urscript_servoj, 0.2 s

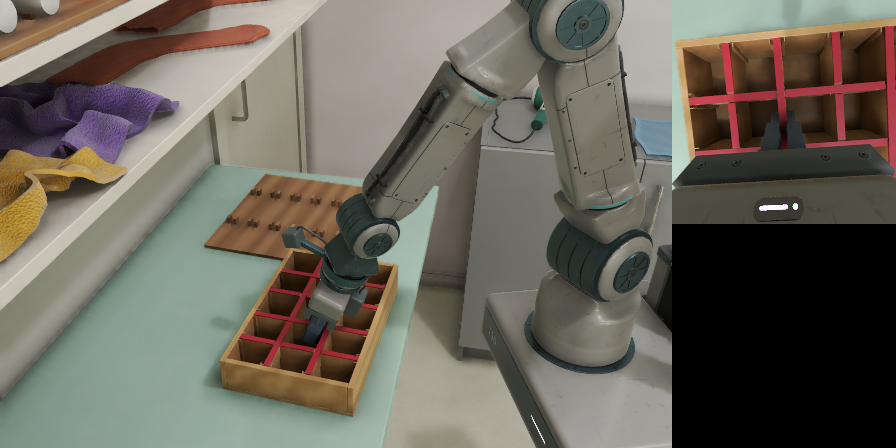R joints -21 15 -23 136 -16 10 39, 475 -32 897, 35 -15 -92, -40 -92 0, 7. Torso joints 477. Base. Camera 523 726 1561, -10 -84 -53, -99 12 -1
servoj([-0.3708, 0.2667, -0.4029, 2.3653, -0.2744, 0.1783, 0.6726])
rq_move(239)
set_torso([0.477])
set_base([0.000, 0.000, 0.0000])

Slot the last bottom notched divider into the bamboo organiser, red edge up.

servoj([-0.3744, 0.2756, -0.4071, 2.3717, -0.2753, 0.1625, 0.6763])
rq_move(172)
set_torso([0.476])
set_base([0.000, 0.000, 0.0002])
